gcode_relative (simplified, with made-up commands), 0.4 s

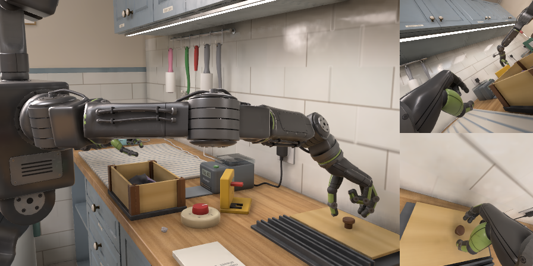R 604 -524 67, 0 0 -100, 80 -60 0, 50, tips 15 14 124, 24 79 126, 7 80 125, -10 40 66, -22 39 60. L 455 208 115, 48 -69 -55, -30 45 -84, 11, tips 15 -28 124, 16 -65 125, 6 -43 74, -10 -40 66, -21 -39 59. Base. Camera -213 -994 406, 61 77 -17, 78 -62 -1

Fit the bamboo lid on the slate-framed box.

T1 G91 G1 X0.9 Y0.7 Z-12.1 A-0.7 B0.1 C0.0 S44.6
T1 M100 (thumb) 0.1 1.4 0.0
T1 M100 (index) 0.0 -1.5 0.0
T1 M100 (middle) 0.0 -1.5 0.0
T1 M100 (ring) 0.0 0.1 -1.0
T1 M100 (little) 0.8 0.0 -1.1
T2 G91 G1 X0.0 Y0.0 Z0.0 A0.0 B0.0 C0.0 S10.8
